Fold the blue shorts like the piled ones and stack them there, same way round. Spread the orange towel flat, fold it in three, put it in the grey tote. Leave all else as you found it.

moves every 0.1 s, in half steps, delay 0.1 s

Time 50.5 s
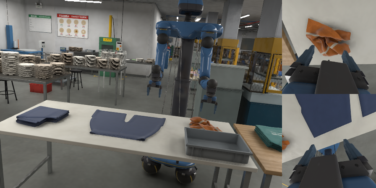C515 R536623709500600500407500537094e549588784 L643637668500600500407500536094e651589747

hold
E490498
E466492
E433483
E402475
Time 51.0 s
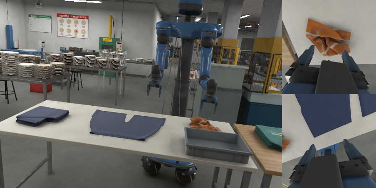C515 R536623709500600500407500537094e549588784 L643637668500600500407500537094e651589747

E381471
E376470
E388473
E416479
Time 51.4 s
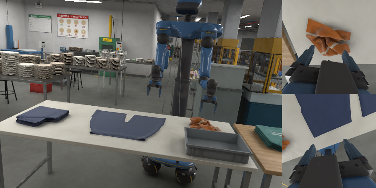C515 R536623709500600500407500537094e549588784 L643637668500600500407500537094e651589747

hold
hold
hold
hold
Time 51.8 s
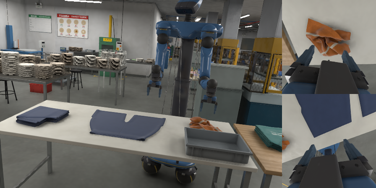C515 R536623709500600500407500537094e549588784 L643637668500600500407500537094e651589747

hold
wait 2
B501500499
B504500493
B510500482
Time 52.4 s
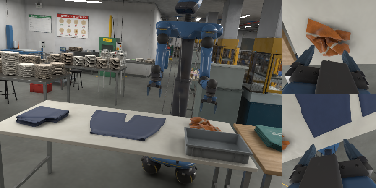C515 R536623709500600500407500537094e548588784 L642637668500600500407500537094e651589746

B516500471
B522499462
B527499454
B530499448
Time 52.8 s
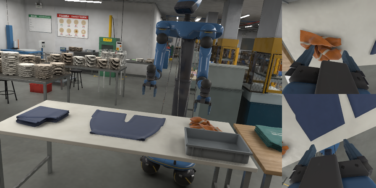C515 R523622710500600500411500546094e544588784 L625636658500600500411500546094e643589738

B531499445
B532498443
R501498503 B532498444
B530498447
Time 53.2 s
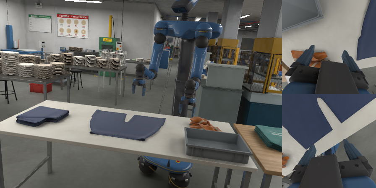C515 R500623713500600500420500560094e533588783 L591637645500600500420500560094e623589721

B527499452
B522499459
B517500468
B512500478
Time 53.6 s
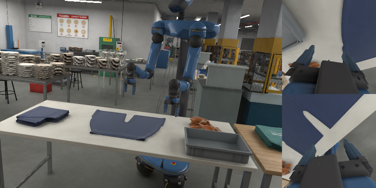C515 R481623720500600500429500571094e524588784 L562637639500600500429500571094e604589709

B506500489
hold
hold
hold
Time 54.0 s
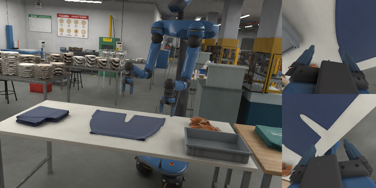C515 R478623722500600500432500573094e522588784 L557637639500600500432500573094e598589706

hold
hold
hold
E510503
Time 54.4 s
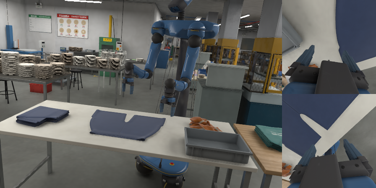C515 R478623722500600500432500573094e522588784 L557637639500600500432500573094e598589707

E535509
E568516
E595523
E604525
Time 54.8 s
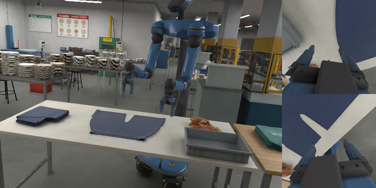C515 R478623722500600500432500573094e522588784 L557637639500600500432500573094e598589706

E593523
E562515
hold
hold
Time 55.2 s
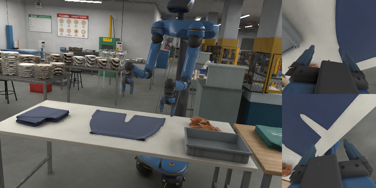C515 R478623722500600500432500573094e522588784 L557637639500600500432500573094e598589706

hold
hold
hold
hold
R506500498500502500462 L493498495498502501462
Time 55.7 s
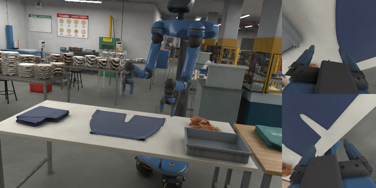C515 R478623722500600500432500573094e522588784 L557637639500600500432500573094e598589706

R515500496500504500500 L486494489500504503500
R525500493500508500500 L471490477499508506500
R537500488500510500500 L460488466496512508500
R551502484500514500500 L446484456496516511500
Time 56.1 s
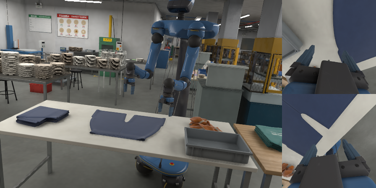C515 R483623720500600500435500576080e523588785 L552635635497600499435499576086e596588704

R563502480500518500500 L436480446494520512500
R572500478500522500500 L429478441493522516500
R578502476500524500500 L428478443494524518500
R580502474499524498500 L432478444494524518500
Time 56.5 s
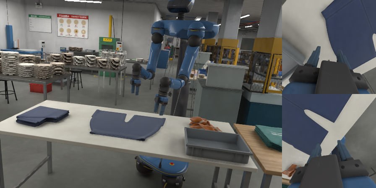C515 R497623716499600500447499585056e528589785 L538631623486599496448496585056e590582694

R580502474499524498500 L436478449491526518500
R580502474500524500500 L442480454491526518500
R580502474500524500500 L449482459494524518500
R580500474499524498500 L456484464494524518500
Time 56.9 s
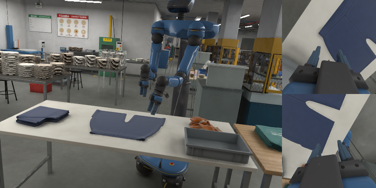C515 R515624710499600500464499593056e533590784 L524627612473596495466495594056e583574684

R580500474499524498500 L461486470492524519500
R580502474499524498500 L466488476492524519500
R581502476502524499500 L472490481493526516500
R581502476502524499500 L482492487493526516500
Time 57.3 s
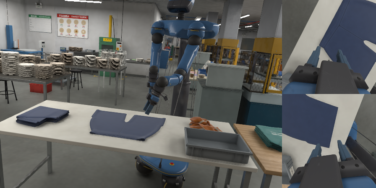C515 R533624704500600500482500598056e537589781 L515624606459591497486497599056e581567677

R580502474499522498500 L488494492493522516500
R574502477499522498500 L493496498496514511500
R566500480499520498500 L497498500499508506500
R554500484500516500500
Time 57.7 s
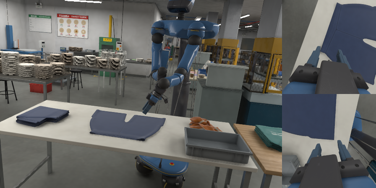C515 R550625699500600500499500600056e542587776 L513623604450587500500500600056e581565674

R543500486500512500500
R528500490499508498500
R516500495499506498500
hold
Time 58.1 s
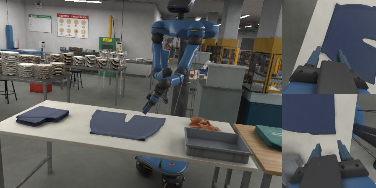C515 R558625696500600500507500600056e546585773 L513623604450587501501500600056e581564673

R503498500500500500500
hold
R500500500
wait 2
L501498502
hold
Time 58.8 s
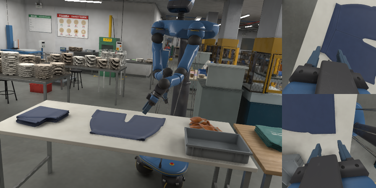C515 R559625696500600500508500600056e546585773 L513623604450587501501500600056e581564673

hold
hold
R500502500 L500502500
R500512500e500512500 L500512500e501514502
R500524500e500528500 L500524500e501530502
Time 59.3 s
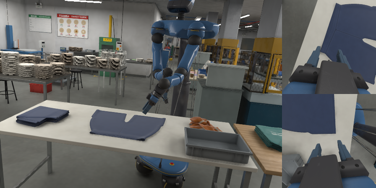C515 R559625696500600500508500600056e546585773 L513624604450587501501500600056e581564673

R498536501e500540500 L501536502e501542502
R500546500e500542503 L500544500e501544502
R500554500e500544503 L500554500e500542500
R500548500e500542503 L500550500e500542500
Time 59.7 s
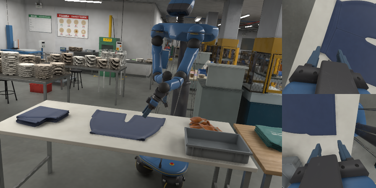C515 R559633696500600500508500600056e546593773 L513631605450587501501500600056e581572674

R500544500e500542500 L500544500e500542500
R501540502e500542500 L500540500e500542500
R501540502e500542500 L500538500e501544502
R500542500e500542500 L500540500e501544502
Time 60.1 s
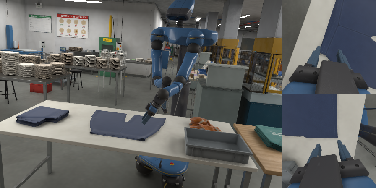C515 R559644696500600500508500600056e546603773 L513642604450587501501500600056e581582673

R500544500e500542500 L501544502e501544502
R500538500e500542500 L500540500e501544502
R500540500e500542500 L500542500e500544500
R500542500e500542500 L500542500e500542500
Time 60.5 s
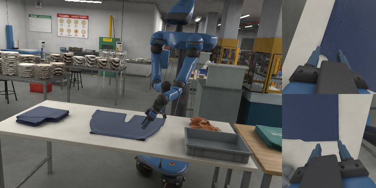C515 R559653696500600500508500600056e546612773 L513652604450587501501500600056e581591673

R501540502e500542500 L498538501e500544503
R501530502e500542497 L498528501e500546503
R500516500e500528497 L501518502e501532502
Le501510502
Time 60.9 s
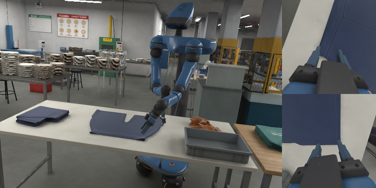C515 R559662696500600500508500600056e546622773 L513660605450587501501500600056e581601674

hold
hold
L500500500
hold
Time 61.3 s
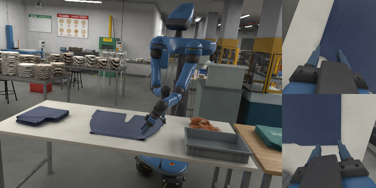C515 R559662696500600500508500600056e546623773 L513661605450587501501500600056e581602674

R500504500 L500502500
R501510502 L501510502
R500518503 L501518504
R500524503 L501522504497500500500
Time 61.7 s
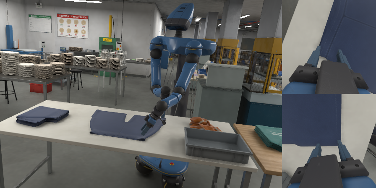C515 R559664696500600500508500600056e546623773 L513662605450587501501500600056e581602674

R498524501 L501524504
R500522500 L503522503
R501516502 L503516503
R501508502
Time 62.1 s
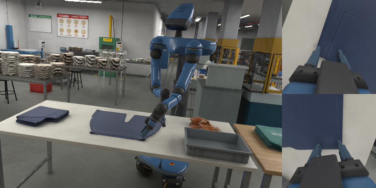C515 R559669696500600500508500600056e546623774 L514667605450587500501501600056e581603674

hold
hold
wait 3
R500500500 L500502500
R500502500 L497504500
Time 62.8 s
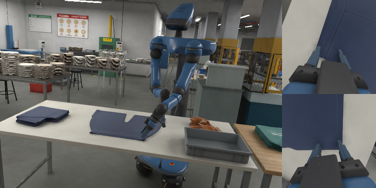C515 R559670696500600500508500600056e546624774 L514668606450587500501501600056e582603674

R500504500 L496504501
L496504501
L497504500
R500502500 L497504500
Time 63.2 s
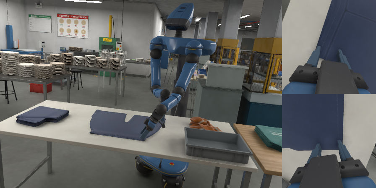C515 R559670696500600500508500600056e546624774 L513669606450587500501501600056e581603674

R500504500 L497506500
L497506500
R501502502 L496506501
R501502502500500500493 L497506503500500500493
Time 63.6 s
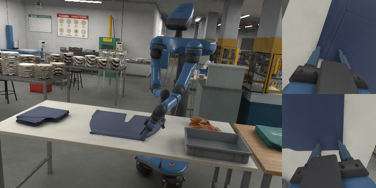C515 R559671696500600500508500600056e546624774 L512670605450587500501501600056e580601673

R500502500 L497506503
R499502498
R499504498 L498508501
R499504498500500500494 L498508501503500500494
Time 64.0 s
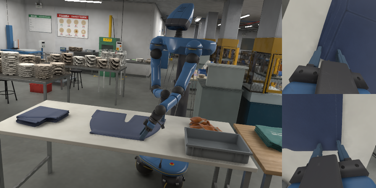C515 R559671697500600500508500600049e546624774 L512670605450587499501501600049e580601673

hold
R499502498500500500494 L501508502502500499494
R500504500
R500504500500500500494 L500508503502500499493
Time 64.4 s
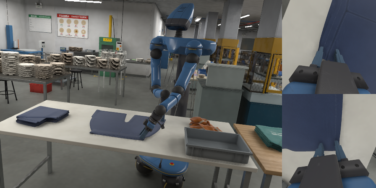C515 R559672696500600500508500600037e546624774 L512670605450586500501501600038e580601673

L500510503
R499504498500500500494 L500510503502502499494
hold
R500506500500500500493 L500510503502500499494
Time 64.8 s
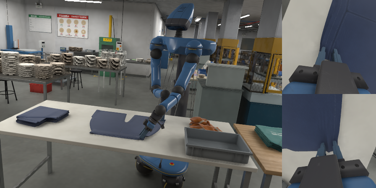C515 R559672696500600500508500600026e546624774 L512670605450587500501501600026e580600672

hold
R500504500500500500494 L501510504503500500493
hold
R500506500502500499493 L501510504502500499493
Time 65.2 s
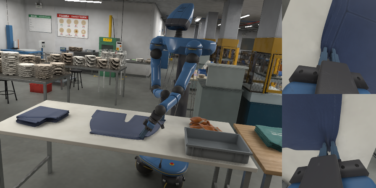C515 R559672696500600500508500600014e546624774 L511670605450586500501501600015e580600672

R500506500502500499493 L500510503502500499493
R498504501
hold
R500506500 L501510502
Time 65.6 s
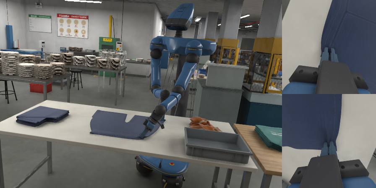C515 R559672696500600500508500600007e546624774 L511670605449586500501501600009e580600672

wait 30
R498508501
hold
R500506500 L501512502
hold
hold
hold
L501510502
hold
hold
hold
hold
hold
L501512502
hold
hold
L501510502
hold
hold
hold
R498502501499500498500 L501510502500500497500
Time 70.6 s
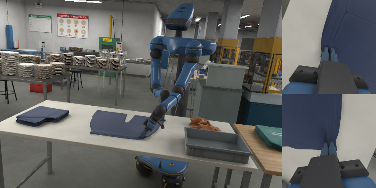C515 R559672696500600500508500600007e546624774 L512670605449586500501501600009e580600672

R498498501497498497500 L500508503499500496500
R498490501496498495500 L500504503497500493500
R497478500497498493500 L500498503495498491500
R494468499493498488500 L497492503492498491500
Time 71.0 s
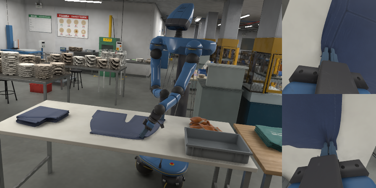C515 R558670696503600498507502600007e545624776 L511670605453588498501503600008e579601673

R494462499490498485500 L497488503490498488500
R493458501490498485500 L497484503490498485500
R491454502487496484500 L494480502489498483500
R488452502486496483500 L493480501487498484500
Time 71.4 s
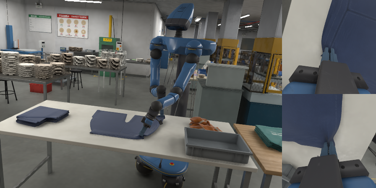C515 R557661696514599490506509599007e543625778 L511667606462592491500509600007e578603677

R486454501489496483500 L493480501487498484500
R483454501489496483500 L494482502489496483500
R483456501488496482500 L491482502489496483500
R481458502488496482500 L491482502489498486500
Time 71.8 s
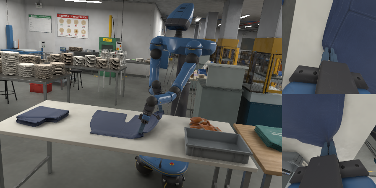C515 R553651696527594481505518598007e540626781 L509663606474595482499518598007e574604680

R480456504489498483500 L491480502489498486500
R478458502489498483500 L491482502489498483500
R478460502489496483500 L491482502489498483500
R477462503487496484500 L491484502487498484500
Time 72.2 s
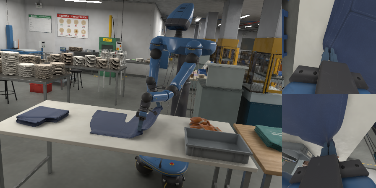C515 R549641697540588474506526596006e536627782 L507658607486595474500527596006e570602682

R474462503486496483500 L491484502487496484500
R474464503489496483500 L490484503490496485500
R476468502490498485500 L491486502492498486500
R478474502493498488500 L494490502491498489500
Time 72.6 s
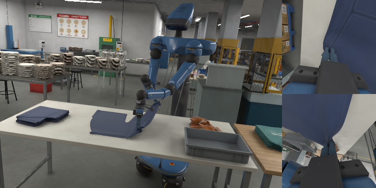C515 R543633697551579467507534594006e532627783 L505655607497594466502534594006e564599683

R484482503492498491500 L494490502492498491500
R491488502495498494500 L496492501495500494500
R494492502
R498496501499500498500 L500500500
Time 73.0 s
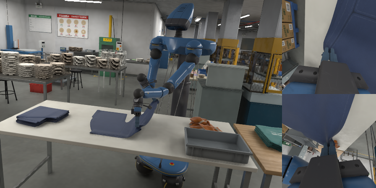C515 R539630698557574465508538592006e530627783 L504653607503592461503539592006e561597684

hold
hold
hold
hold
hold
hold
R501498502
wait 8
R496496501499500498500 L498496501497500500500
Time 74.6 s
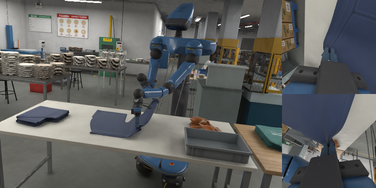C515 R539629698557574464508538592006e530627783 L504654607503592462503538592006e561597684

R487492503497500497500 L496492501496502498500
R475484504496500495500 L493488503495504497500
R464478506492500493500 L488482504493506498500
R455476508491502492500 L484480505490506498500
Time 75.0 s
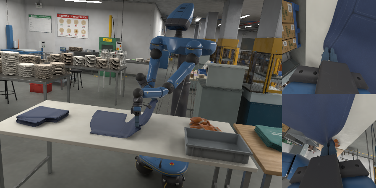C515 R535627698559572462510540591006e528626783 L502652608504591458506541591006e560598685

R451476509491502492500 L483478504489508496500
R448478509490502490500 L483478504489508496500
R445480508490502490500 L481478505489508496500
R445484508491502489500 L478480505489508496500
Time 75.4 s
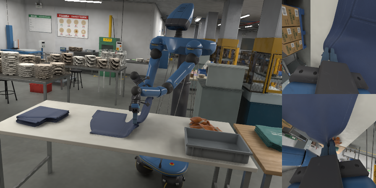C515 R526622700562565457513546588006e524626784 L499647609503588452511547587006e559598687

R447488507490502490500 L478482505489508496500
R447492507490502490500 L478482505489508496500
R448492509491502492500 L478482505489508496500
R452496508491502492500 L478486505490508498500
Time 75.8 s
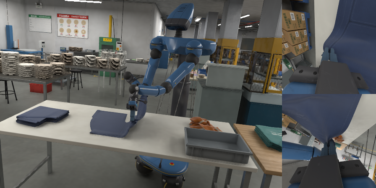C515 R513620702566557451519551584006e519625785 L494643610503583445518554582006e557597690

R461500506492502493500 L483490504492506496500
R473500504496502495500 L488492502493504498500
R484500503497500497500 L493494501
L498496501
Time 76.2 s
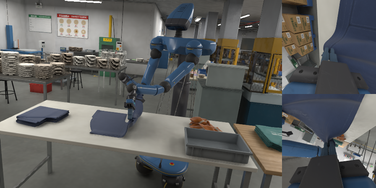C515 R504619703568550447522554581006e515624785 L490641610502580440523558578006e555597691

hold
L500498500499500498495
hold
hold
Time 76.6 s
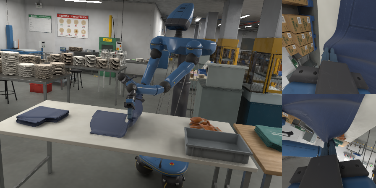C515 R504619703569550447523554581006e515624785 L490641610502579439523559578006e555596691

hold
hold
hold
hold
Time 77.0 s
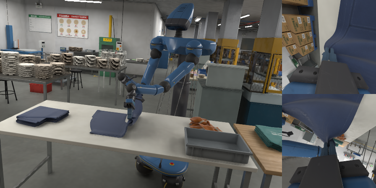C515 R504620703569550447523554581006e515624785 L490641610502579439523559578004e554596691

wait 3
B501498500
B506492501
B513483503
B519475504
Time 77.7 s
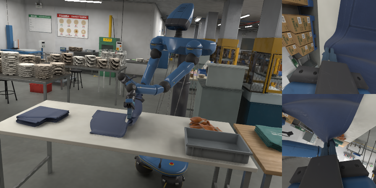C515 R503619703569550447522554581006e513624786 L489641611502579439523559578004e553596692

B524469504
B528465505
B529462506
B529462506
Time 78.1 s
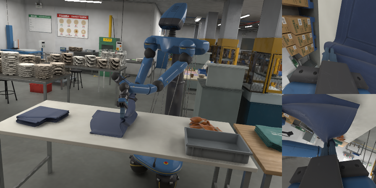C515 R487620705570550448521554581006e497624787 L474641612503579439522559578004e538596693

B527465505
B525468505
B521473504
B516480503
